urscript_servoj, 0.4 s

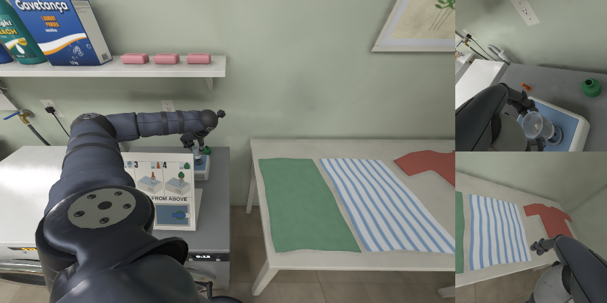R joints 85 58 -55 114 71 -97 48, 520 -264 385, 0 0 -100, 100 0 0, 96, tips 15 -12 123, 24 105 124, 6 106 125, -10 40 66, -21 39 60. L joints 66 80 -76 105 52 -101 121, 433 536 156, 0 0 -100, 10 -99 0, 33, tips 15 -21 124, 24 -69 126, 6 -68 125, -11 -43 56, -22 -42 51. Torso joints 776. Base. Head 42 42. Camera 113 56 645, 55 50 -67, 67 -74 0
servoj([1.4920, 1.0134, -0.9524, 1.9924, 1.2323, -1.6929, 0.8424]) # right
rq_move(0) # right
set_thumb([0.015, -0.012, 0.123]) # right
set_index([0.024, 0.105, 0.124]) # right
set_middle([0.006, 0.106, 0.125]) # right
set_ring([-0.010, 0.040, 0.066]) # right
set_little([-0.021, 0.039, 0.060]) # right
servoj([1.1472, 1.3903, -1.3264, 1.8395, 0.9011, -1.7644, 2.1104]) # left
rq_move(168) # left
set_thumb([0.015, -0.021, 0.124]) # left
set_index([0.024, -0.069, 0.126]) # left
set_middle([0.006, -0.068, 0.125]) # left
set_ring([-0.011, -0.043, 0.056]) # left
set_little([-0.022, -0.042, 0.051]) # left
set_torso([0.776])
set_base([0.000, 0.000, 0.0000])
set_head([0.7315, 0.7319])

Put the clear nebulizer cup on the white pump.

servoj([1.4911, 1.0157, -0.9516, 1.9940, 1.2331, -1.6922, 0.8420]) # right
set_index([0.023, 0.106, 0.124]) # right
set_ring([-0.011, 0.040, 0.066]) # right
set_little([-0.021, 0.038, 0.060]) # right
servoj([1.1430, 1.3858, -1.3268, 1.8347, 0.9017, -1.7594, 2.1106]) # left
rq_move(207) # left
set_thumb([0.017, -0.032, 0.122]) # left
set_index([0.023, -0.062, 0.124]) # left
set_middle([0.006, -0.064, 0.124]) # left
set_ring([-0.010, -0.043, 0.056]) # left
set_base([0.000, 0.000, -0.0005])
